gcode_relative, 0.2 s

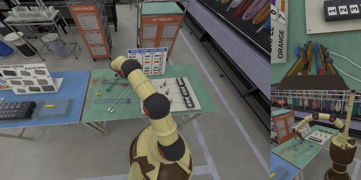R 702 68 43, -10 -55 -83, -98 18 0, 18. Base. Head -13 57. Camera 49 179 894, 52 -12 -84, -22 -98 0

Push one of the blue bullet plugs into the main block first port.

G91 G1 X0.3 Y-0.2 Z-9.6
